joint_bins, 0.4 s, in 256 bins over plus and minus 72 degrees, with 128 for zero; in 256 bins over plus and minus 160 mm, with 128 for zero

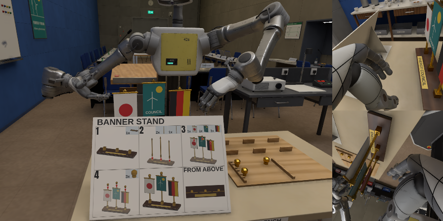R joints -10 53 20 88 -53 100 -76, 407 -427 293, 23 91 33, -10 36 -93, 104, tips 9 -10 133, 25 112 135, 7 113 135, -11 113 131. L joints 103 47 -129 96 12 24 109, 605 25 236, -33 -22 -92, -53 85 -2, 44, tips 14 -20 134, 25 -81 136, 6 -80 136, -12 -81 131. Torso joints 788. Base. Camera 1481 -293 509, -94 15 -31, 15 99 2

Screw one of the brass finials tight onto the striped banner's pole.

128 128 128 128 128 128 128 255 128 128 128 128 128 128 128 128 128 128 128 128 116 138 127 125 126 114 122 101 128 128 128 128 129 128 128 128 127 128 128 128 128 128 128 128
